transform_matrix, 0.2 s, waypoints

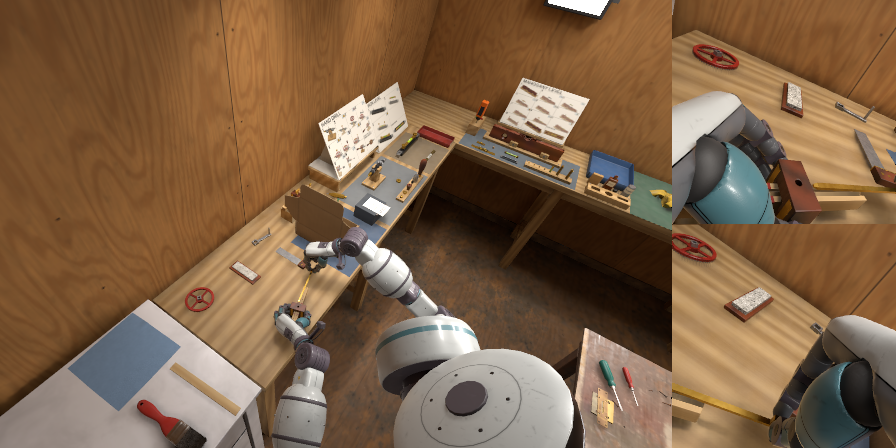R 300 -706 62, 11 0 -99, 88 -46 9, 0, tips 22 48 153, 25 68 155, 9 56 79. L 356 -529 32, -26 -79 -55, -95 30 1, 50, tips 22 -22 153, 29 -92 154, 6 -92 154. Base. Camera 370 128 1191, -11 -69 -72, -99 5 11
right matrix: 0.456 0.884 0.107 0.300 0.889 -0.459 0.004 -0.706 0.053 0.094 -0.994 0.062; gripper: 0.000; thumb: 0.022 0.048 0.153; index: 0.025 0.068 0.155; middle: 0.009 0.056 0.079
left matrix: -0.164 -0.952 -0.257 0.356 -0.529 0.305 -0.792 -0.529 0.833 0.006 -0.554 0.032; gripper: 0.050; thumb: 0.022 -0.022 0.153; index: 0.029 -0.092 0.154; middle: 0.006 -0.092 0.154
base: 0.000 0.000 0.000

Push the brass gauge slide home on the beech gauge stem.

right matrix: 0.455 0.884 0.107 0.303 0.889 -0.458 0.006 -0.701 0.054 0.092 -0.994 0.062; thumb: 0.026 0.061 0.149; index: 0.027 0.054 0.149
left matrix: -0.163 -0.952 -0.258 0.356 -0.530 0.305 -0.792 -0.529 0.832 0.008 -0.554 0.032; gripper: 0.035; thumb: 0.023 -0.056 0.144; index: 0.030 -0.071 0.150; middle: 0.006 -0.080 0.151
